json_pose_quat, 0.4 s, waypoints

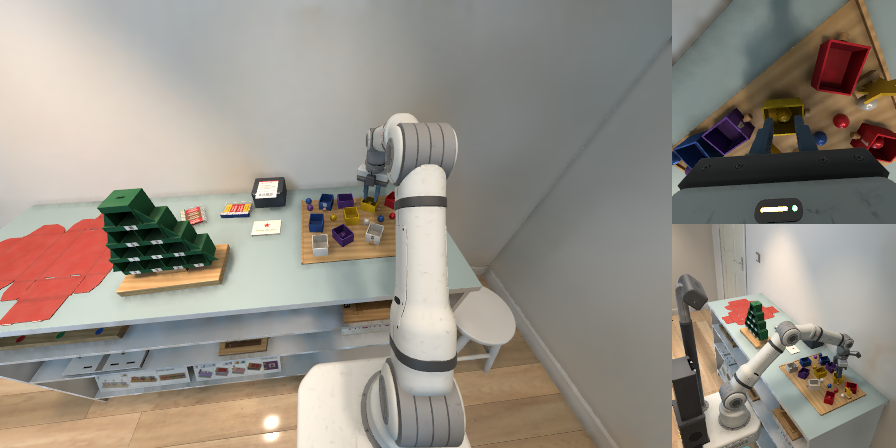R 685 -57 60, 0 0 -100, -51 -86 0, 30. Base. Camera 6 142 584, 72 -7 -69, -9 -100 0
{"arm": {"position": [0.685, -0.057, 0.060], "rotation": [0.000, -0.964, 0.264, 0.002], "gripper": 0.030}, "base": [0.000, 0.000, 0.000]}

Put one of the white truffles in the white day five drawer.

{"arm": {"position": [0.637, -0.119, 0.102], "rotation": [0.004, -0.993, 0.114, 0.002], "gripper": 0.039}}
